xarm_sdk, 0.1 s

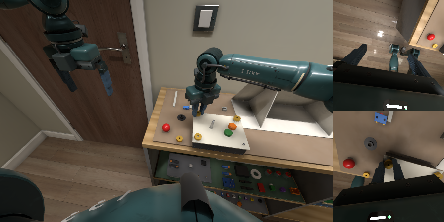R 496 -52 73, 0 0 -100, 50 -87 0, 23. L 394 288 217, 0 0 -100, 0 -100 0, 110. Base. Camera 110 13 437, 71 12 -69, 16 -99 0
right.set_servo_cartesian([495.7, -52.1, 72.9, 179.9, 0.3, 29.7])
right.set_gripper_position(174)
left.set_servo_cartesian([393.7, 288.4, 217.1, 180.0, 0.0, 0.0])
left.set_gripper_position(850)
base.move(0.0, 0.0, 0.0)

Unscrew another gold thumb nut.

right.set_servo_cartesian([495.8, -52.1, 72.8, 179.9, 0.3, 29.7])
right.set_gripper_position(290)
